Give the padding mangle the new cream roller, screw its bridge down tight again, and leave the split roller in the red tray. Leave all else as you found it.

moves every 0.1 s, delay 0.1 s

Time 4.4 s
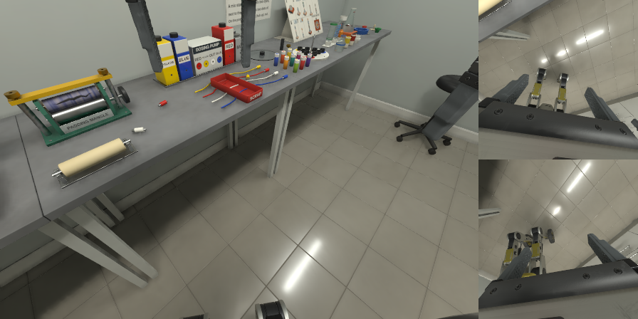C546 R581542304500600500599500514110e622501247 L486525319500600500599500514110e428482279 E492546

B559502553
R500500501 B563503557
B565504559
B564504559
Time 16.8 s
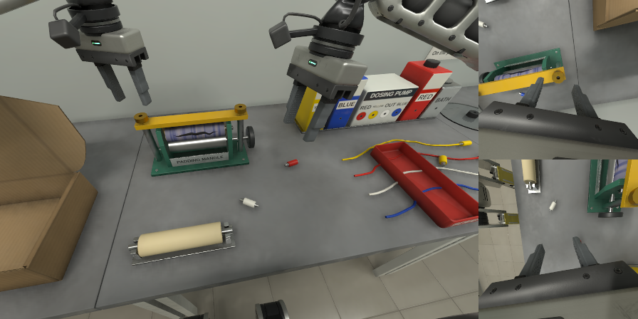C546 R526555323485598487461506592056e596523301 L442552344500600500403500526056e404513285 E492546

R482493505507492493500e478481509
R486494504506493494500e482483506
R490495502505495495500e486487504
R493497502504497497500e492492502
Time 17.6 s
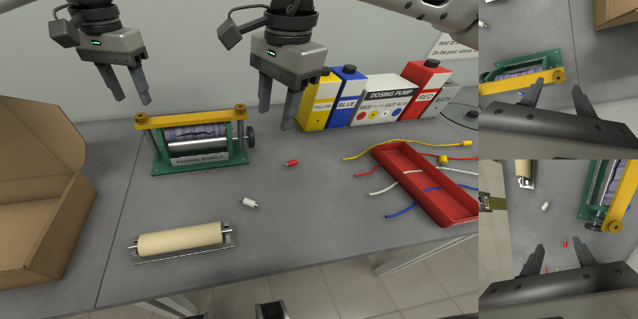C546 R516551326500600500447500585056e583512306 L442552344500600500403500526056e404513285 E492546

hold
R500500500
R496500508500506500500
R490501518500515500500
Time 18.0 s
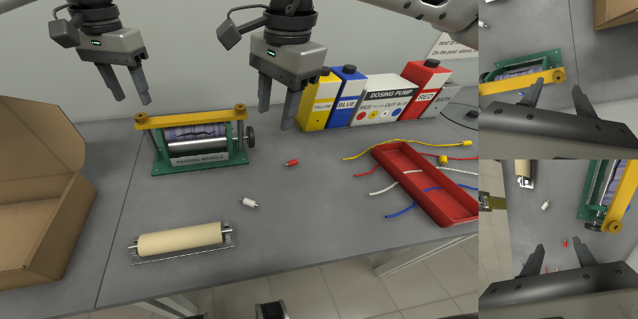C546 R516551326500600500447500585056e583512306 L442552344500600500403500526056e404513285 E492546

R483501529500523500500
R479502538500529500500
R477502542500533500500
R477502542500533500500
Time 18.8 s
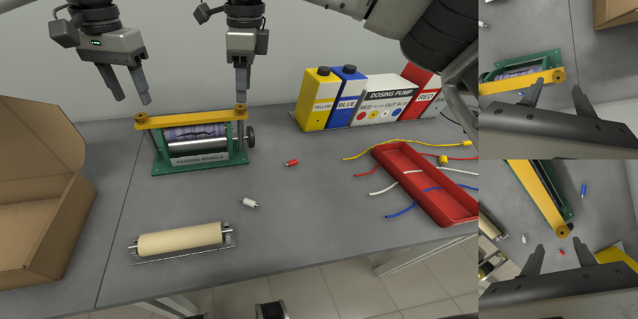C546 R501552353500600499519501598056e558511312 L442552344500600500403500526056e404513285 E492546

R500500501501501500500
hold
hold
R500510500500501500494 L500510500500505500495
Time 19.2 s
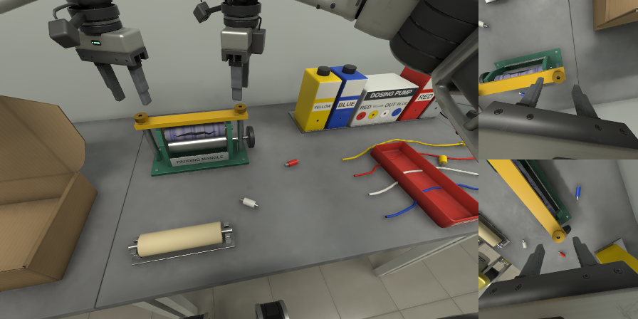C546 R500552354500600500523500597056e557511312 L442552344500600500403500526056e404513285 E492546

R500520501500503500492 L500520500500509500492
R499523501 L499523500500508500500
R499519500500502500500 L500520500500505500500
R500516500 L500516500500503500500
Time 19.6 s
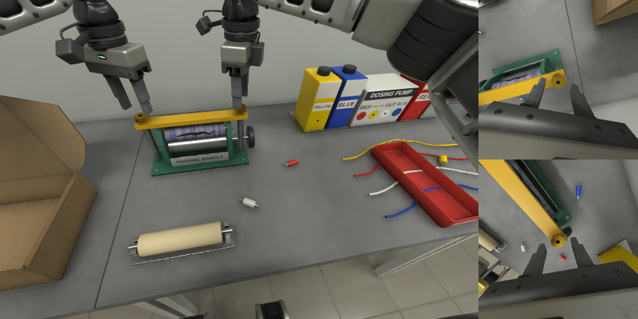C546 R500559355500600500526500597048e558514312 L442559344500600500406500535048e403517284 E492546

R500513500 L500513500
R500508500 L500508500
hold
L500500500
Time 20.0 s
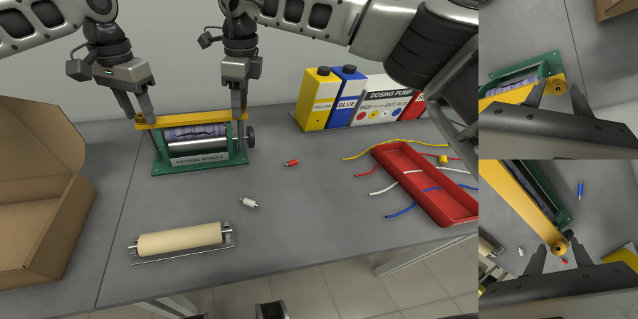C546 R500564355500600500527500596048e558517313 L442565344500600500407500537048e402520285 E492546

R500500500500500500466 L500500500500500500466
hold
hold
hold
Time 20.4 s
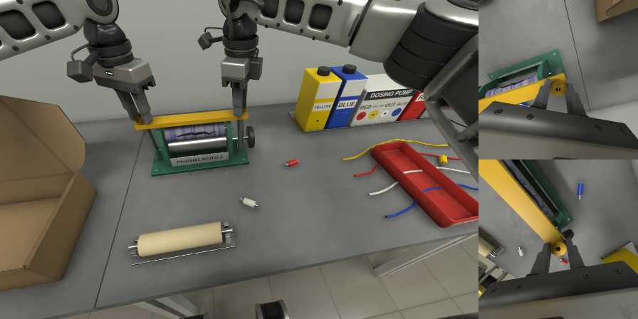C546 R500565355500600500527500596029e558517313 L442565344500600500407500537029e402520285 E492546

hold
hold
R500499500500475500500 L500500500500475500500
R500499500500450500500 L499499500500450500500e499495498
R500499500500441500500 L499499500500441500500
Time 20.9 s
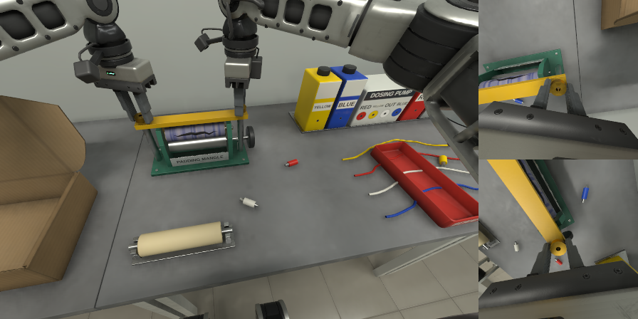C546 R500565354500600500502500600029e558517313 L442565344500600500401500513029e402520285 E492546

R500499500500441500500 L499499500500441500500
R500499501500441500500 L499499500500440500500e500497500
R500499501500440500500 L500499500500440500500
R500499501500440500500 L500499500500440500500
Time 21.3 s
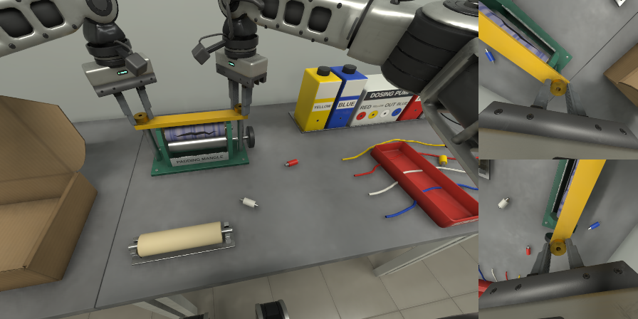C546 R500565354500600500424500565029e558518313 L442565344500600500427500431029e402518284 E492546

R500499501500440500500 L499499500500440500500e500495499
R500499501500440500500 L499499500500440500500
R500499501500440500500 L499499500500440500500
R499499501500440500500 L499499500500440500500e501496500
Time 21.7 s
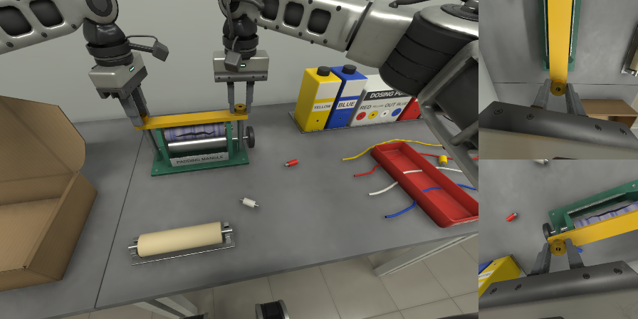C546 R500565354500600500402500481029e558519313 L442565344500600500508500400029e402517284 E492546

R499499501500441500500 L499499500500440500500
R499499501500441501500 L499499500500440500500
R499499501500440501500 L499499500500440500500e501495500
R499499501500440501500 L500499500500441500500
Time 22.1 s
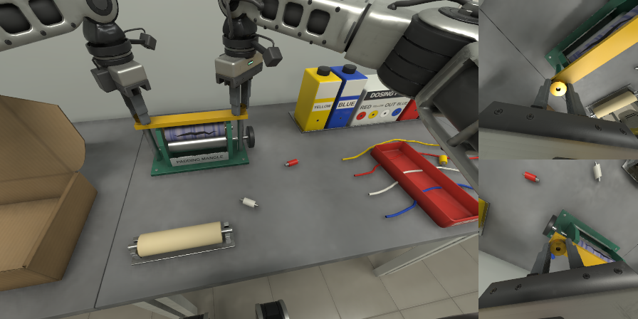C546 R500564354500600500452500412029e558520314 L442564344500600500582500443029e402516284 E492546

R499499501500440501500 L500499500500441500500
R499499501500440501500 L499499500500440500500e501494499
R499499500500440501500 L499499500500440500500
R499499500500440501500 L499499500500440500500
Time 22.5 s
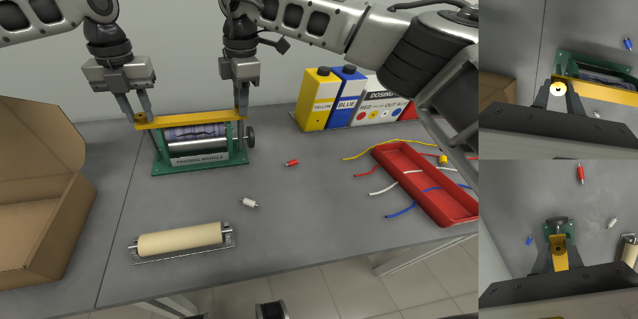C546 R500564355500600500539500408029e558520314 L442565344500600500596500528029e402514284 E492546

R499499500500440500500 L499499500500440500500e501494499
R499499500500440500500 L500499500500440500500
R499499500500440500500 L500499500500440500500
R499499500500440500500 L500499500500440500500e502493499
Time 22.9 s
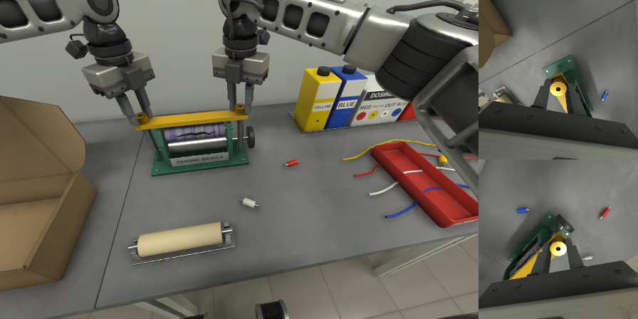C546 R500564355500600500596500472029e558521314 L442565344500600500538500592029e403512283 E492546

R499499500500440500500 L500499500500440500500
R499499500500440500500 L500499500500440500500
R499499500500444500500 L500499500501444500500
R500499500500465500500 L500499500501465500500
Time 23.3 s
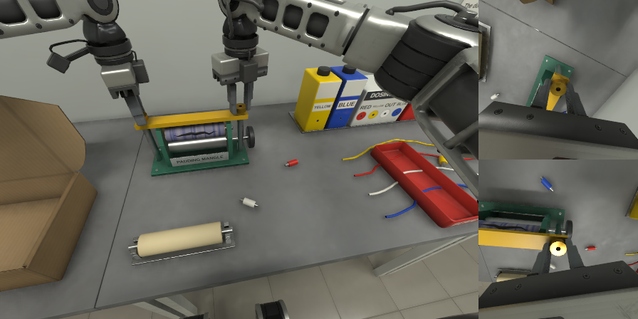C546 R500564355500600500582500557029e558521314 L442564344500600500453500588029e403510283 E492546

R500499500500487500500 L499499500500487500500
hold
hold
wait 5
R500498500500500500512 L500499500500500500512
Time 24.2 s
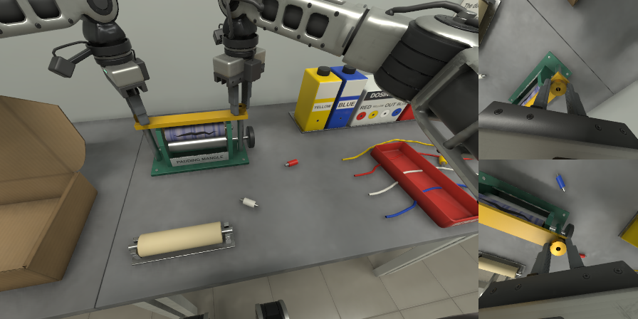C546 R500564355500600500568500573029e558522314 L442564344500600500435500576029e403510283 E492546

hold
R500499500
L500501500500501500500
R500501500500514500500 L500501500500514500500e500498499
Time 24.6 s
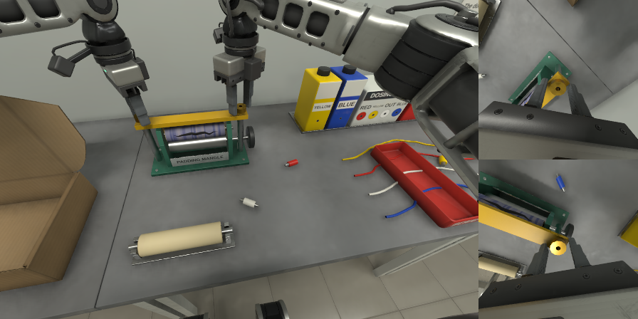C546 R500564355500600500568500573041e558521314 L442564344500600500435500576041e403510283 E492546

R500501500500537500500 L500501500500537500500
R500500500500553500500 L500500500500554500500
R500500500500559500500 L500500500500559500500e499504501
R500500500500560500500 L500500500500559500500
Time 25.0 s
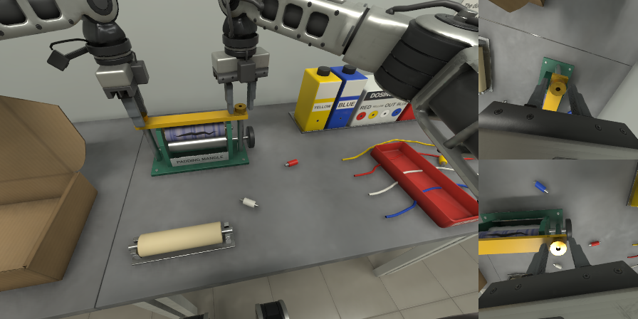C546 R500564355500600500597500524041e558521314 L442565344500600500488500599041e403511283 E492546

R500500500500560500500 L500499500500560500500
R500500500500560500500 L500500500500560500500
R500500500500560500500 L500500500500560500500e499504500
R500500500500560500500 L500500500500560500500
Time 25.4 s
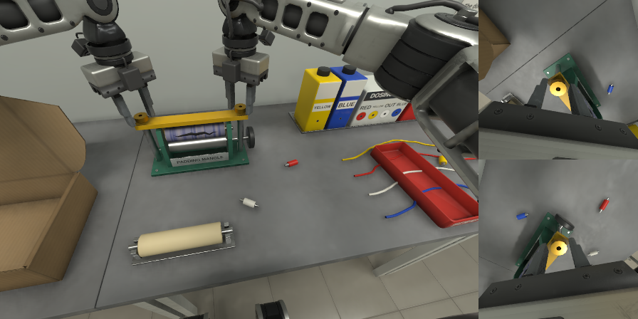C546 R500564355500600500579500439041e558521314 L442564344500600500570500572041e403513284 E492546

R500500500500560500500 L500500500500559500500e500501500
R500500500500559500500 L500501500500559500500
R500500500500559500500e503495498 L500500500500560500500
R500500500500560500500 L500500500500560500500
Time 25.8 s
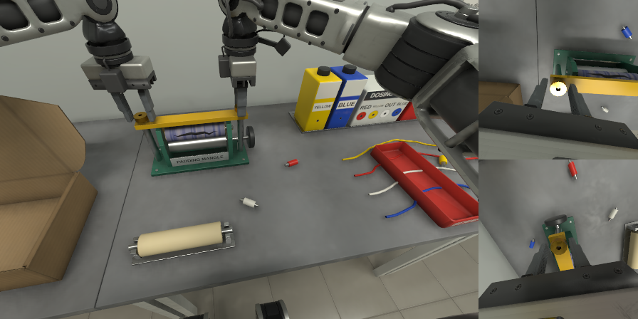C546 R500564355500600500503500400041e558521314 L442564344500600500600500491041e402514284 E492546

R500499500500560500500 L499500500500560500500
R500500500500560500500 L500500500500560500500e500501500
R500500500500560500500 L500500500500559500500
R500500500500560500500 L500499500501559500500
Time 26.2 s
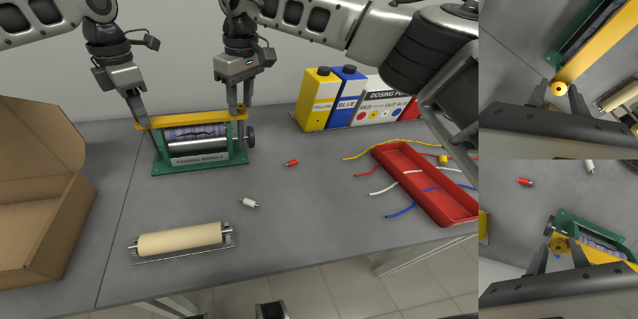C546 R500564355500600500423500436041e558519313 L442564344500600500555500417041e402516284 E492546

R500500500500559500500 L500500500500560500500
R500500500500559500500 L500500500500560501500e501501501
R500500500500560500500 L501500500500560501500
R500500500500560500500 L500500500500560500500
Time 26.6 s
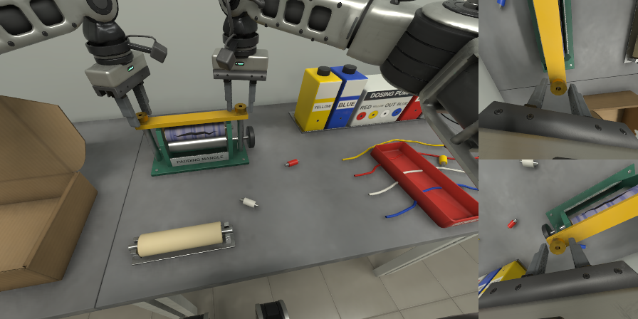C546 R500564355499600500402500519041e558518313 L442564344500600500470500404041e402517284 E492546

R500500500500560500500 L500501500500560500500e499501499
R500500500499560500500 L500500500500559500500
R500500499499560500500 L500499500500559500500
R500500500500559499500 L500500500500560500500
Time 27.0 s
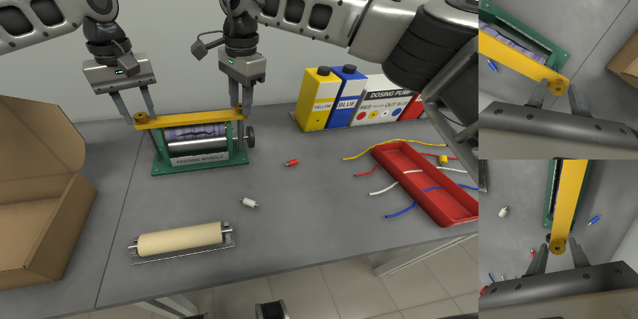C546 R500564355499600500453500588041e558518313 L442564344500600500407500463041e402518284 E492546

R500500500500559499500 L500500500500560500500e499500499
R500499500500547500473 L500500500500547500473
R500500500500523500500 L500500500500523500500
R500500500500506500500
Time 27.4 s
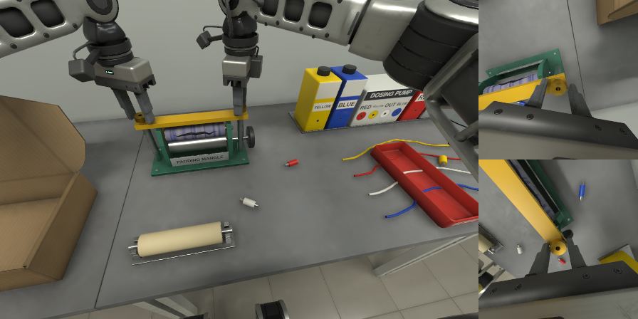C546 R500564355500600500525500597029e558517313 L442564344500600500407500536041e402519285 E492546

hold
hold
hold
hold
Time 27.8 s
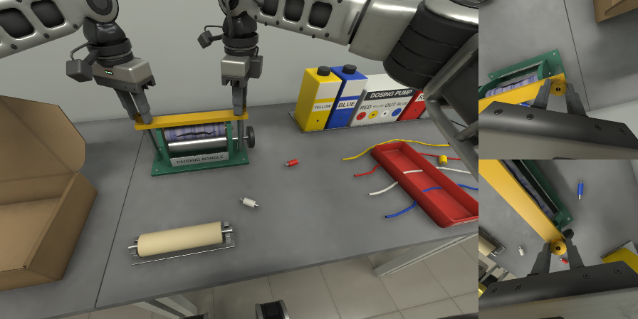C546 R500564355500600500527500596029e558516313 L442564344500600500407500537029e402519285 E492546

hold
R500500500500486500500 L500500500500487500500
R500500500500463500500 L500500500500463500500
R500500500500447500500 L500500500500446500500e500496499
R500500501500441500500 L500500500500441500500
